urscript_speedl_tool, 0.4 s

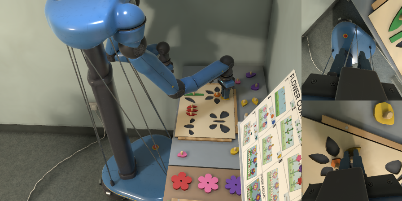R 273 1154 1308, 0 100 0, 35 0 -94, 10. L -46 1112 1444, 1 100 0, 54 0 -84, 35. Base. Camera 1185, -8 65 75, 99 13 0

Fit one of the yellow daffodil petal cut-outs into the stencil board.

speedl(in_tool([0.000, 0.000, 0.000, 0.00, 0.00, 0.00]), a=5) # right
rq_move(199) # right
speedl(in_tool([0.000, 0.000, 0.000, 0.00, 0.00, 0.00]), a=5) # left
rq_move(161) # left
set_base([0.000, 0.000, 0.000])
